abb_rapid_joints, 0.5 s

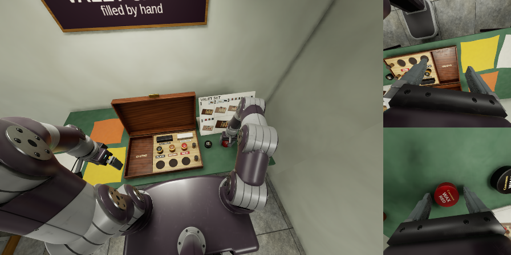R joints 21 51 38 76 0 15 -11, 426 -328 825, 1 0 -100, 17 98 0, 77. L joints 35 -12 21 131 0 39 -55, 251 321 1125, 1 1 -100, 34 94 1, 94. Torso joints 806. Base. Head -8 55. Camera 13 -10 1671, 57 -8 -82, -14 -99 0
T_ROB_R: MoveAbsJ [20.8,50.6,37.6,76.3,-0.2,14.8,-10.6], vmax, fine, tool0;
T_ROB_R: g_MoveTo 76.9;
T_ROB_L: MoveAbsJ [34.8,-11.6,21.5,130.5,-0.1,39.0,-54.8], vmax, fine, tool0;
T_ROB_L: g_MoveTo 94.0;
Set_torso [806.2];
Set_base [0.0,0.0,0.0];
Set_head [-8.0,55.0];

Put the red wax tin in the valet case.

T_ROB_R: MoveAbsJ [20.9,50.5,37.8,76.5,0.1,14.4,-10.9], vmax, fine, tool0;
T_ROB_R: g_MoveTo 61.9;
Set_base [0.1,-0.2,0.0];
